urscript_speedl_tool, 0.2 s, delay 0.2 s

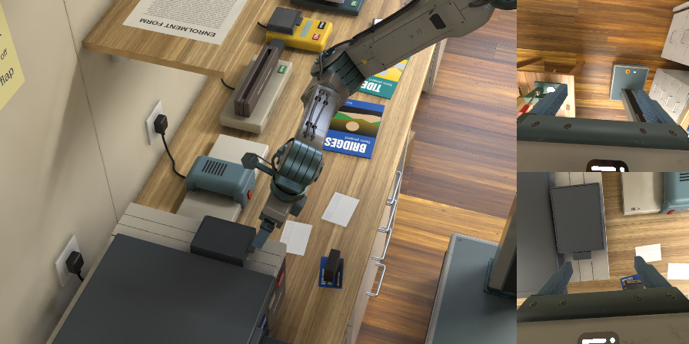R -7 1239 998, -30 95 10, 33 0 94, 98. L 918 912 714, 0 100 0, -94 0 33, 110. Camera 1493, -1 74 68, 100 2 0

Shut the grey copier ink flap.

speedl(in_tool([-0.072, 0.081, -0.042, 0.00, 0.00, 0.00]), a=5) # right
rq_move(28) # right
speedl(in_tool([0.000, 0.000, 0.000, 0.00, 0.00, 0.00]), a=5) # left
rq_move(0) # left
